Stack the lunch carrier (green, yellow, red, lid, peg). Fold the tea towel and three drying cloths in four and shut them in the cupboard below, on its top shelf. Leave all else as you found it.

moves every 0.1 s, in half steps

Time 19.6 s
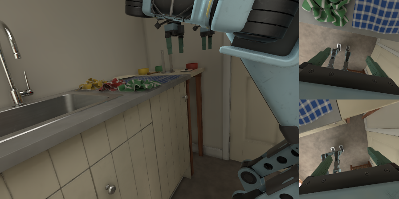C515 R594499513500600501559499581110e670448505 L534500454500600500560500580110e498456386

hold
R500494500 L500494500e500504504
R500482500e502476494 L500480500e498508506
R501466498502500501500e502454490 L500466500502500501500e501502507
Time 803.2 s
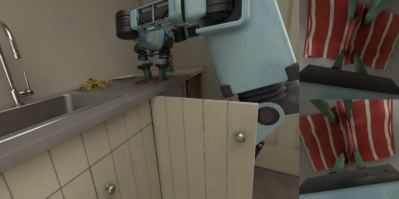C515 R495536510516598487439500421030e557468545 L516537494484598513561500579030e480466426

R499508502501500498503
R500508500501500498495 L498508499500500500494
hold
hold
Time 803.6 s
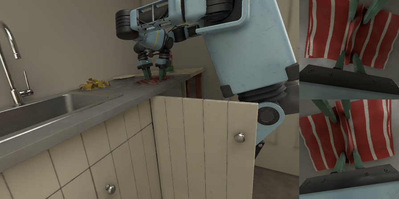C515 R495536510517598488439501421025e556468544 L516537494483598513561500579025e480466426

R501508503
R501508503498500499492 L500508500498500499492
hold
R502508501501500498493 L500508500500500500494
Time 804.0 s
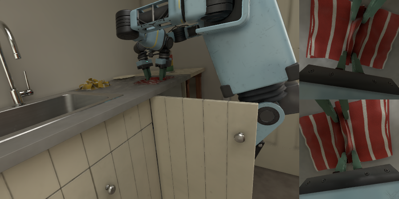C515 R495536510517598487439500421017e556469544 L516537494484598513561500579017e480466426

hold
R502508501500500500495 L499508497500500500494
L498508499498500499494
L498508499498500499494
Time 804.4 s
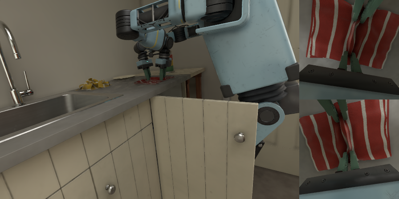C515 R495536510516598487439500421009e557468545 L516537494484598513561500579011e480466426

L499508497500500500494
L499508497500500500494
hold
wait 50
R499504502 L500506500
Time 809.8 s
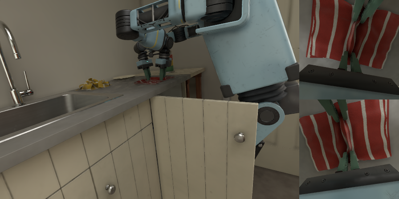C515 R495536510516598487439500421009e557468545 L516537494483598513561500579011e480466426

R499500502 L500502500
R499492502 L501494498
R499482502 L501484498
R497476501 L501474498
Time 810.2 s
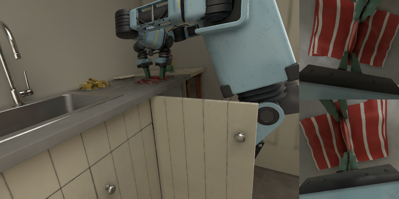C515 R495533511517598487439500421005e557468545 L516535494483598513561500579010e480465426

R497472501 L503470499
R497470501 L503468499498502499500
R497468501 L503466497
R500462500501502498500 L503460497501502498500
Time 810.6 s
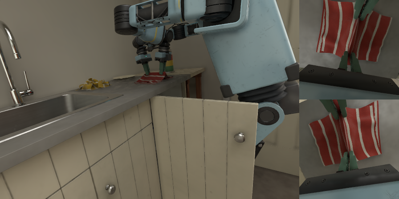C515 R494526511517598487439500421005e557465545 L516527493484598513562500579010e480461425

R500454500500504500495 L501456498500504500500
R502452501500504500500e503470503 L502452496498504499500e501468494
R501452503500504500500e504468502 L501450498500504500500e501466494
R501448503500504500500e504470502 L499448497500504500500e499468491
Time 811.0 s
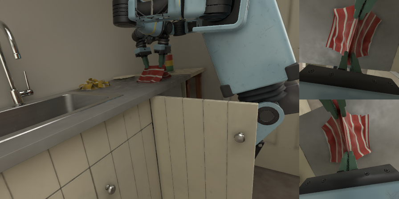C515 R495515511516598487436500423003e557458545 L516516493484598513564500577010e480455424

R502448501500504500500e504474502 L500450496498504499500
R502448501500506500500e504474502 L502450496498506499500
R501450503e503474499 L501448498500506500500
R501454503500504500500 L501452498
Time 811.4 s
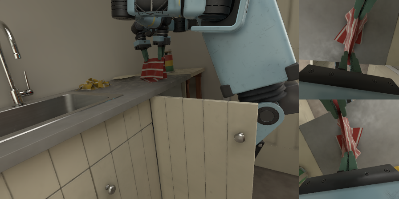C515 R495504511516598486434500425003e558453546 L516505492485598514567500574010e480449422

R499458502500504500500 L501460498500502500500
R499474502 L501474498
R499484502500502500500 L501484498500502500500
hold
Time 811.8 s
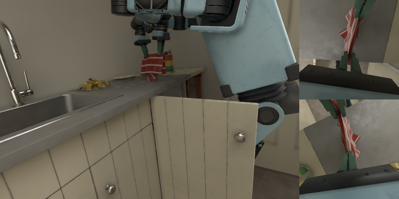C515 R496498511516598486432500426003e559450545 L516499492485598514568500573010e480445421

hold
hold
hold
hold
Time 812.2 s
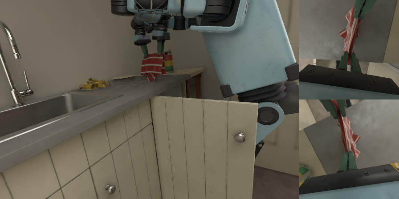C515 R496498511516598486432500426003e559450546 L516499492485598514568500573010e480445421

hold
hold
hold
hold
hold
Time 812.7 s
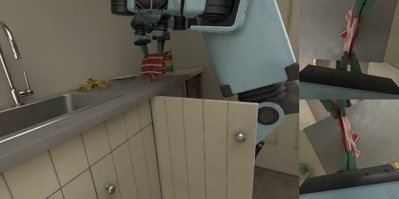C515 R496498511516598486432500426003e559450546 L516499492485598514568500573010e480445421

hold
hold
R497498503 L499500502
R494494504 L497498503504500502500
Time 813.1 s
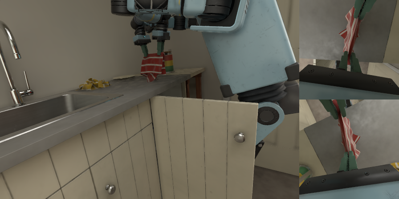C515 R495498511516598486432500426003e559449545 L516499492484598514568500573010e480445421

R491484507502500501500 L493494506508500508500
R488474508 L488490508511500511500
R486468512503500503500 L486486513513500514500
R484464513 L483486514515500515500
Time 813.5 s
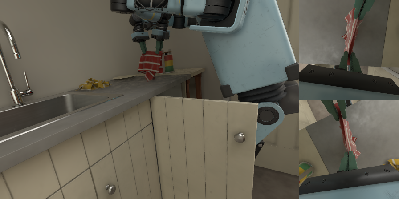C515 R493492513515598487432501426003e558447544 L513497495476594523568500573010e480443420

R483462514503500503500 L480486516516500518500
R481466514503500503500 L478488517516500518500
R478468517505500504500e492478479 L474490519516500518500
R474470519505500504500e491480476 L470492524518500519500
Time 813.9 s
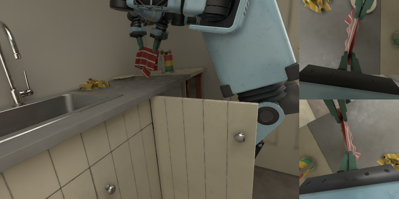C515 R489484516513599489432501426003e556443540 L508494499464587534568500573010e481441419

R474470521505500504500e489482476 L469496528518500519500e502496496
R474474521505500504500 L467500527518500519500e500500500
R474474519504500506500 L469498528517500520500
R477480518505500504500 L470504524517500520500
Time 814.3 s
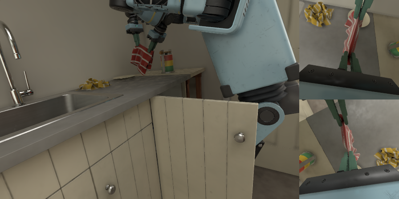C515 R483479520509599492432501426003e553440534 L501493505452575544568500573010e481441419

R484484513 L475510524520500519500
R491492505 L479518519520502519500
R497496503 L483522514518502519500
L488522512515500515500e501514509
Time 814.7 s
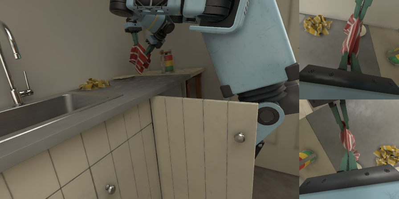C515 R481477522509599493432501426003e552440530 L496496509442561554568500573010e480445420

L492518509511500511500
L496512505506500507500
hold
hold
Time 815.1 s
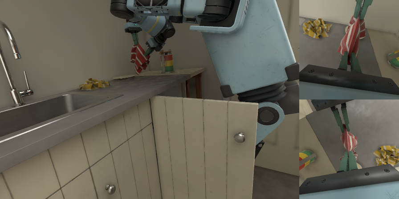C515 R481477522509599493432501426003e552440530 L495498510439556556568500573010e480446421

hold
hold
hold
hold
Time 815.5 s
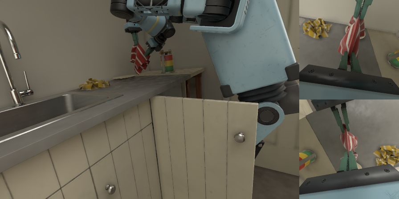C515 R482477522509599493432501426003e552440531 L495498510439556556568500573010e480446421

hold
hold
hold
R503498499 L506504496496500498500
R506500496 L510500491493500495500
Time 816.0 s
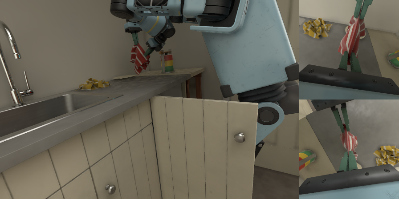C515 R482477522509599493432501426003e552440531 L495498509440557556568500573010e480446422

R515504489498500499500 L523496482489500489500
R523506482496500498500 L537492470484500482500
R529508478497500497500 L545488465479500478500e501478492
R533510475497500497500 L547484461478500475500e502474490
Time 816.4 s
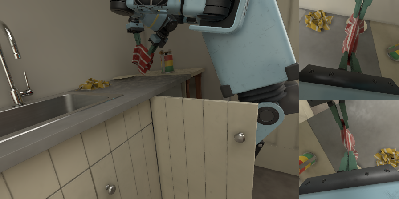C515 R486479518510599492432501426003e555440536 L502496504447569549568500573010e481443420

R535512474495500496500 L548484459478500475500e503480493
R536514472495500496500 L548486459478500475500e502486494
R534514471497498497500 L546488463479498478500
R534518471497498497500 L543494466481498479500
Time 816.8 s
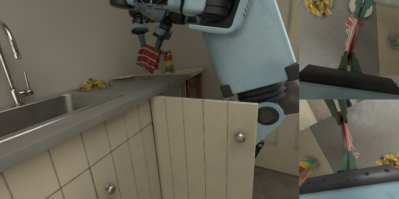C515 R494482512512599490433501426003e559441542 L513492495461584536568500574010e481439419

R534518471497498497500e514502519 L542496468483498480500
R534520471497496497500e514502517 L541498470482496481500
R537520470497496497500e511504515 L541496470482496481500
R537518470497496497500 L540496472483496480500
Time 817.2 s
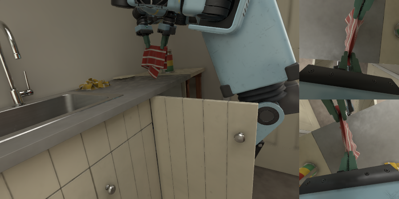C515 R501486506514598488435501424003e562441546 L522491488473593524566500575010e482439421

R531522472497496497500 L536502472484496482500
R525520476 L532502477487496486500
R518524484498498499500 L522512483491498490500
R511528489498496499500 L515522491494498493500
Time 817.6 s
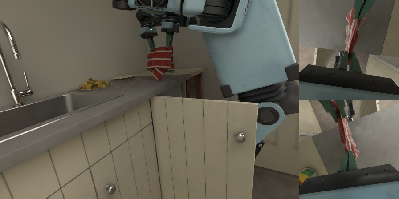C515 R507491501516598487436501423003e563444549 L529492483483598514564500577010e482441422

R504530495 L506528496497496497500
R500530500500498500500 L502528501
R497528501500496500500 L498528504500498500500
R497528503 L498530504500498500500e497508501
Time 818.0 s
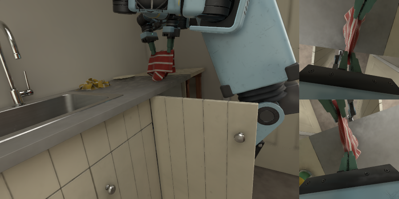C515 R508497500517598487438500421003e563448550 L530498483484598512562500578010e482444423

R491528505 L493530506
R488528508 L490526509
R486528512e493506495 L486526512
R484526513e495506496 L484526513
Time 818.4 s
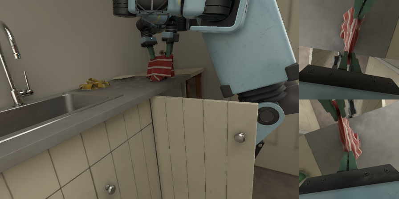C515 R505503502517598487438501421003e562451549 L528505485484598512562500579010e481447424

R484524513 L485526511
R485526511 L485526511
R484526513 L484524513
R486526513 L484526513
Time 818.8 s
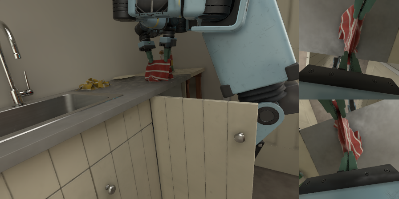C515 R502509505517598487438500421003e560454548 L524510488484598512562500579010e480450424

R486526513 L484526513
R486528513 L484526513
R485528511 L485528511
R485528511 L485528511
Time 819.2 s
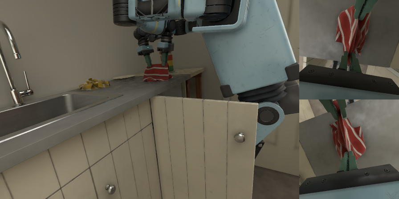C515 R499515507517598487438500421003e559458547 L521516490484598512562500579010e480454424

R484528513 L484528513
R486528513 L486528513
R486528512 L486528512
R487528510 L487526510
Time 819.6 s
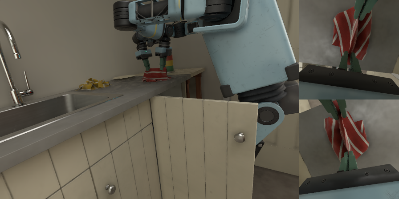C515 R495521510517598487438500421003e557462545 L517523493484598512562500579010e480458425

R488524508 L488524508
R493522506e494504493 L493522506
R496520505 L496522505
R496518505 L496520505
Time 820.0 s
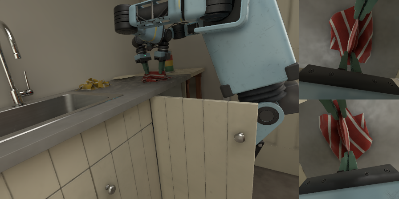C515 R493526511517598487438500421003e556463544 L515528494484598512562500579010e480461425

R496522505 L497520503
R494520504 L497520503
R495518502 L497518503e501504503
R497516503 L497514503
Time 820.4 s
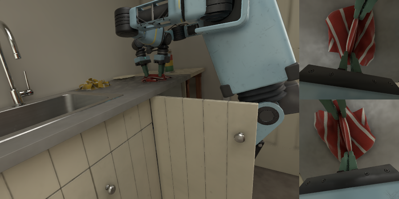C515 R492530512517598487438500421003e555466543 L515532495484598512562500578010e480463425

R498510504 L497510503
R499506502 L497506501500498500500
L500502500
hold
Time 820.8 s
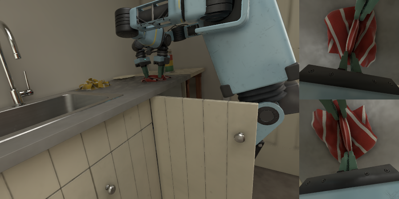C515 R492532512517598487438500421003e555467543 L514533495484598512561500579010e480464426

hold
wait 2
R500500500500498500510 L501500503
R500500500500498500507 L505500509
R499500502500500500509 L508498512
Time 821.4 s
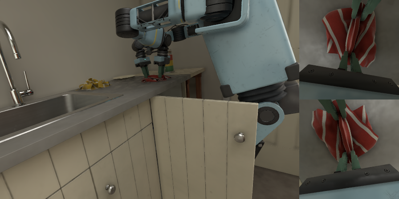C515 R492532512517598487439500421010e555467543 L515533496484598512561500579010e481464426

L510498513
R502500501500500500512 L511498515
R502500501 L511500515
R499496502 L508500512500500500506
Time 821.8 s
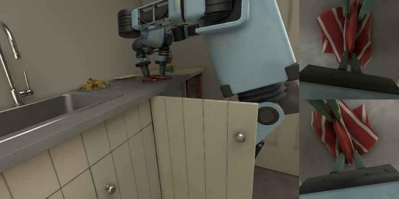C515 R492532513517598487439500421028e555467543 L517533499484598512561500579010e482464430

R499490502 L507500509
R500486500500500500503 L504502506500500500510
R499482502 L503504503500500500504
R499480502 L502504501
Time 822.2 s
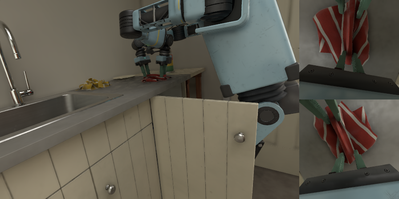C515 R492529513517598487439500421031e555466543 L518533501484598512561500579015e483465431

R499480502 L500504500500500500507
R500482500500500500503 L500504500500500500515
R501480503500502500500 L502500501
R502476505502506501500 L502496501500500500503
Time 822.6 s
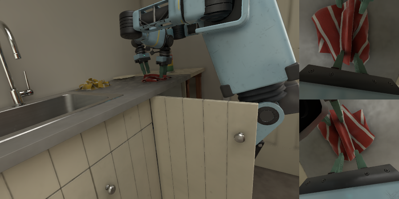C515 R492525513517598487439500421034e556464544 L518534501484598512561500579030e484465432

R509472510504510502500 L500486500
R514470517503516503504e519474526 L499478497500502500504
R517468520503520503500 L499470497
R518466523503522503500 L500468496500500500503e498476495
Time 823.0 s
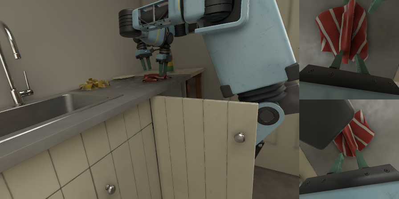C515 R494519516514598488431501427038e560459549 L518531500484598512562500579037e483463431

R521468522505522504500 L497466492
R528474521505522504500 L495470487
R538484518504520502500 L492476477500502500500
R545488517502518501503 L489478469500504500500
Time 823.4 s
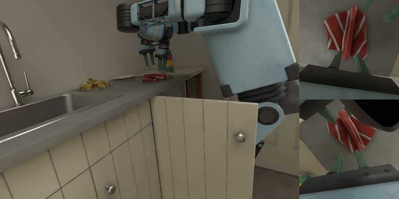C515 R501513521509599489419501441038e568455556 L517523497484598512562500578040e482459428

R550494515502518501500 L484480461500506500500
R552498516502518501500 L481482457500506500500
R555500515502516501500e549490532 L482484455500506500500
R555500515502516501500 L484484456500506500500
